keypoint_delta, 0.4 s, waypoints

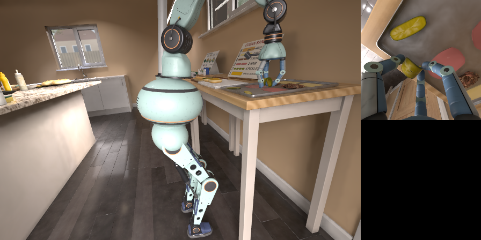R 359 103 680, 0 100 0, 90 0 44, 31, tips 0 -46 147, 10 6 146, -11 6 147. Base. Camera 1028, -3 32 95, 100 9 0

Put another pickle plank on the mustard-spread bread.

R499477511502501502495501497t500501500i500499500m500499500 B500500500
